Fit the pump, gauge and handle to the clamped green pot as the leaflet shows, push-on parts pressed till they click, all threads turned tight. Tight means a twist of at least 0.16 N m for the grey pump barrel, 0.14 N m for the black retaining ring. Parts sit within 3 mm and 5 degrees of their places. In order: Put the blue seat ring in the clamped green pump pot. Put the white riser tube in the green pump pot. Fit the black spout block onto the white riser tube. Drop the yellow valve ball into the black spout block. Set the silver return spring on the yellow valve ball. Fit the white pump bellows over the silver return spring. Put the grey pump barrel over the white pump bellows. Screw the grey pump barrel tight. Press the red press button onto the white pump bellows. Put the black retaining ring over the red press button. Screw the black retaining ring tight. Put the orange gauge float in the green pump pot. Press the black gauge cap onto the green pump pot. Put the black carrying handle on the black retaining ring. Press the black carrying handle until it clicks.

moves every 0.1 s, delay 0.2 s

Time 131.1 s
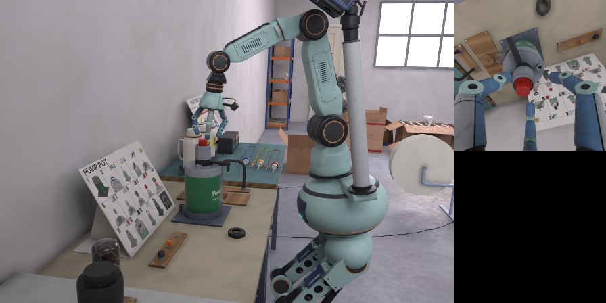C513 R489564580482598498420484442072t500456647i538522646m462522647e580467599

R525521471497474515500
R525530471500472511500
R522538472504471507500
R517544476506473504500
R514548481506475503500
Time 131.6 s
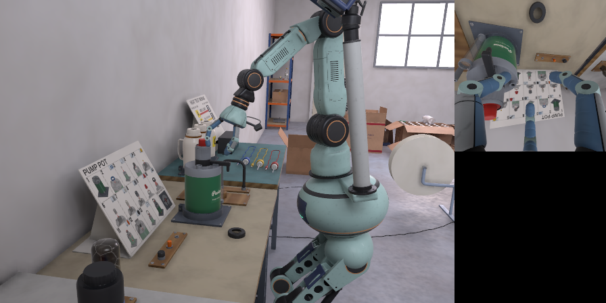C513 R501576564463591482463467413073t500456646i538522646m461522647e587466601

R512550484507477501500
R510550486509478498500
R509548486512479493500
R507542487514481489500
R507539489514482488500
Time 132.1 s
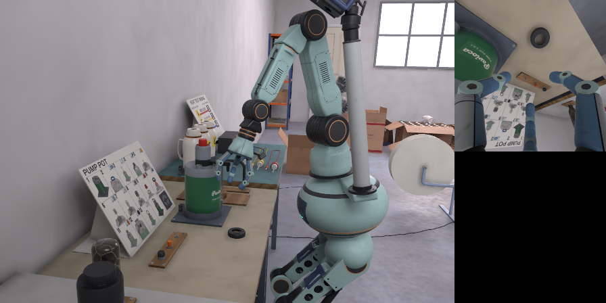C513 R508602554472594480507481402073t500456646i538522646m461522647e563472590

R507538490514482488500
R506538490511483489500
R505539491509484491500
R503533494505491495500
R502524497501497499500
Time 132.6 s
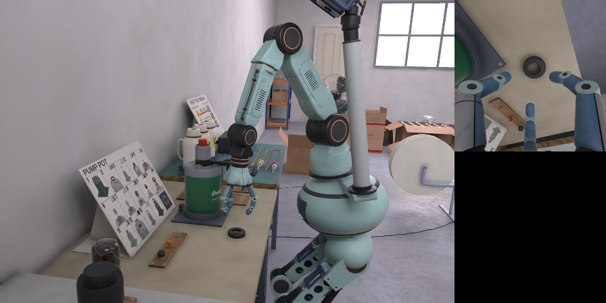C513 R512624549498600498538499407073t500456646i538522646m461522647e543486574

R501513500
hold
R500500500500500500500
hold
hold
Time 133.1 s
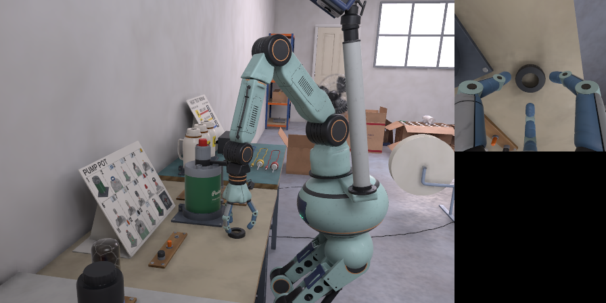C513 R513633548500600500543500410073t500456646i538522646m461522647e538491571

hold
R501506502
R502513503
R501514502
R500512500
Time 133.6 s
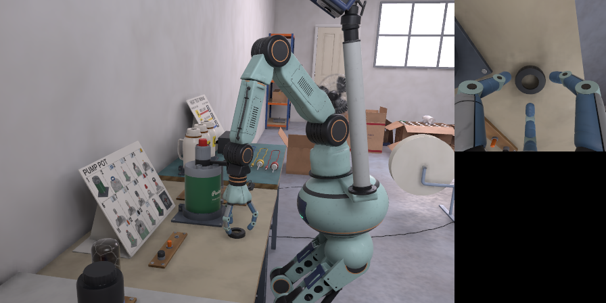C513 R513636548500600500543500410073t500456646i538522646m461522647e537492570

R500507500
hold
hold
Rt500505500i496498500m504498500
hold
Rt500505500i496498500m505497500
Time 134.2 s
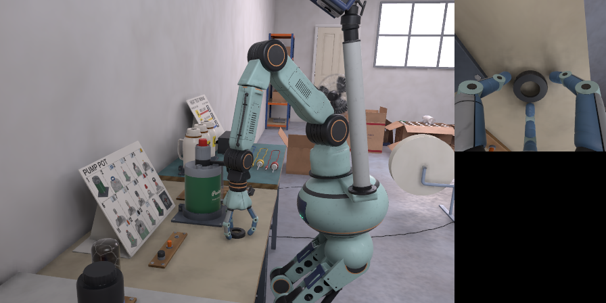C513 R514639548500600500543500410073t500456646i538522646m462522647e535495569

Rt500505500i496497500m505497500
Rt500505500i496497500m505497500
Rt500505500i496497500m505497500
Rt500505500i496498500m505497500
Rt500503499i496498499m504498499
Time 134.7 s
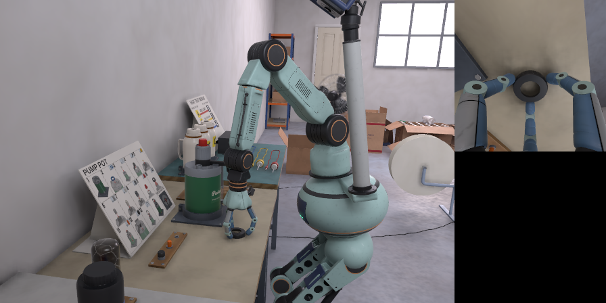C513 R513639548500600500543500410057t500464647i532518647m468518647e535495569

Rt500506498i492496498m508495497
Rt500509497i487493496m513493495
hold
hold
R500490500
R499478501499499501500
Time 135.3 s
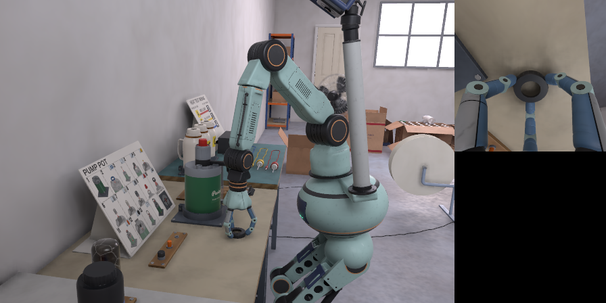C513 R513639548500600500543500410054t500466646i532518646m470517646e535495569

R497466505497496504500
R495458509494493507500
R494457511491491511500
R493459512490490515500
R492458512491489517500
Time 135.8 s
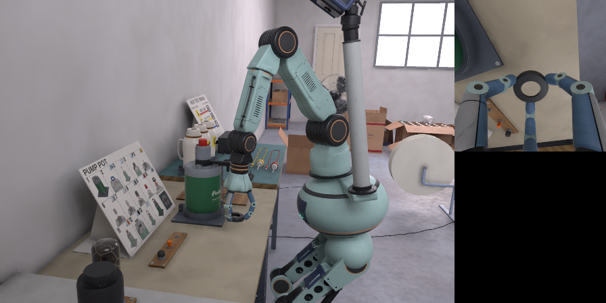C513 R511621551490599491551498414054t500466646i532518646m470517646e548481580

R492457513493489518500
R490454514498488515500
R489451514502488511500
R489450514504488508500
R489449514506488506500
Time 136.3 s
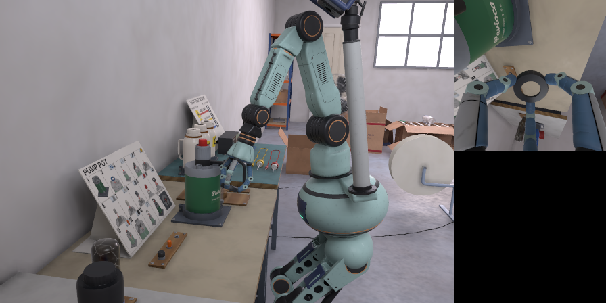C513 R506596558465591479568509427054t500466646i532518646m470517646e573468595

R489451514507488504500
R487450515508488503500
R486452516509488502500
R483455519510488500500
R479466522511490493500
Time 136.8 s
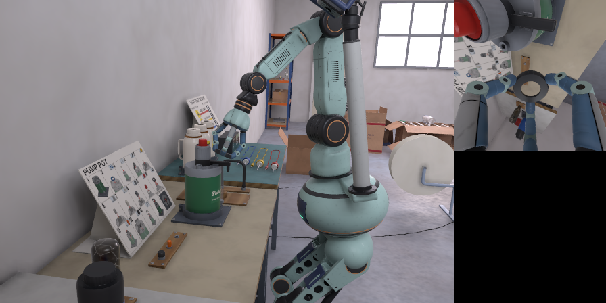C513 R500568566463591482582523447054t500466646i532518646m470517646e592465603

R475478526512492486500
R472489529512494483500
R472497530510495482500
R473504529508496484500
R476509526506496487500
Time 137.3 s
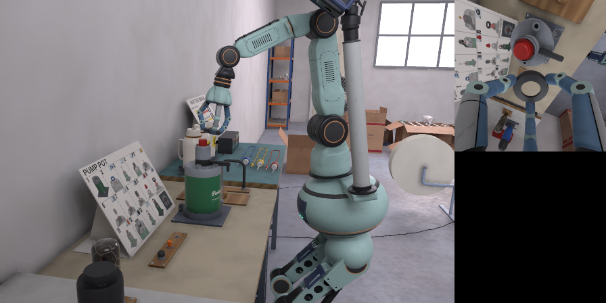C513 R488557581488599495593510464054t500466646i532518646m470517646e577467598

R484515517503497493500
R493518508502499498500
R499512503
R500504500i487494496m511493497
hold
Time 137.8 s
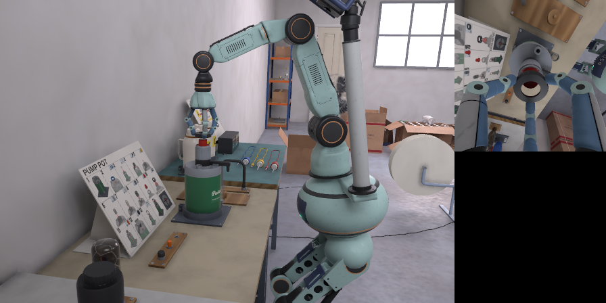C513 R482564590501600500595499468054t500466646i532518646m470517646e563471597

hold
hold
R500501500
R500503500499500500500
R500505499
R500505499499500500500
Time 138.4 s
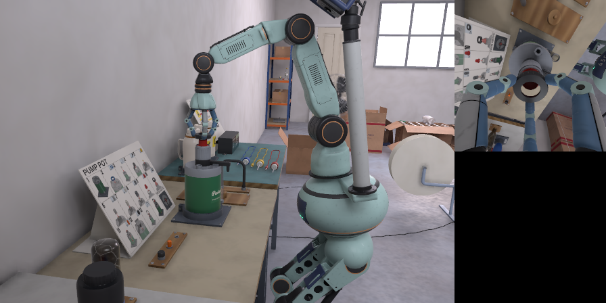C513 R482564590500600500595500468054t500466646i531518646m469517647e563471597

R500505500
R500505500m512495497
R500506500
R500506500
R500505500
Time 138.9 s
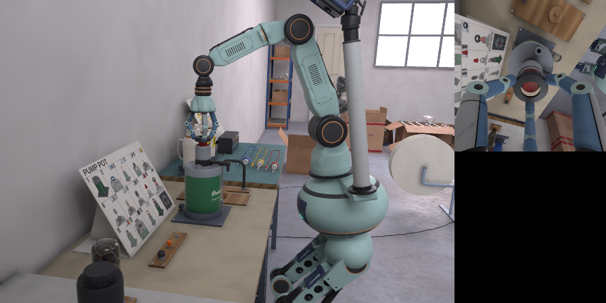C513 R482567589500600499595499468054t500466646i531518646m469517647e562472597

R500505500
R500505500
R500505500
R500505500
R500505500
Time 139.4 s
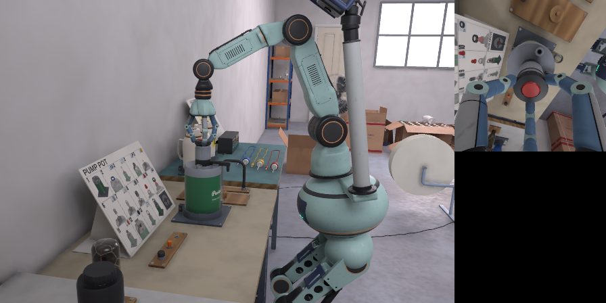C513 R482570589500600499595499468054t500466646i531518646m469518647e561472597

R500504499
R500499499
hold
hold
hold
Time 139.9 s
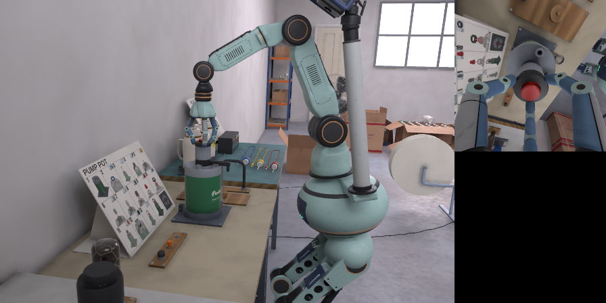C513 R482571589500600499595499468054t500466646i532518646m470517647e560472597

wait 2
R500500499
R500500499500504500500
R500500499500522500500
R500501499500542500500
R500501499500552500500
R500500499500553499500
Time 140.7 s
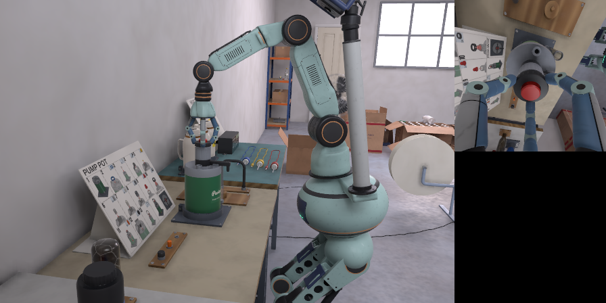C513 R482571590500600499580499440054t500466646i532517646m470518647e560472597

R500500499499553499500
R500501499500552500500
R501501499500553500500
R500500498500553499500
R500500499499552499500
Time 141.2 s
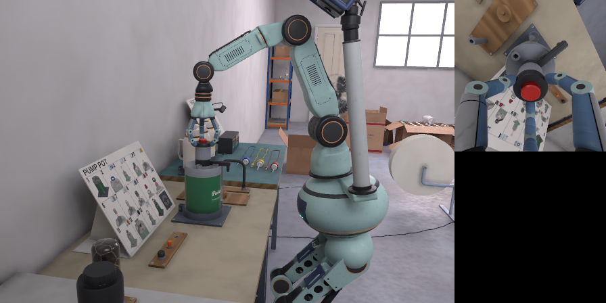C513 R482571590500600499492499400054t500465646i532517646m470517647e560472597

R500501499499554500500
R500501498500554500500
R500500498500554499500
R500500499499554499500
R500501499499553500500i489496497m512495496
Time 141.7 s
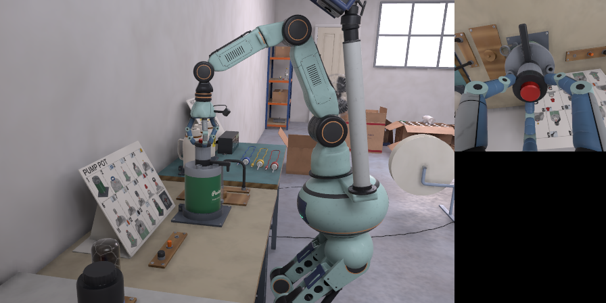C513 R482572590500600499413500451054t500465646i531517646m469517647e560472597

R500501498500553500500
R500500498500553500500
R499500499499553500500
R499500499499553500500
R499501499500553500500i490493497m514495496
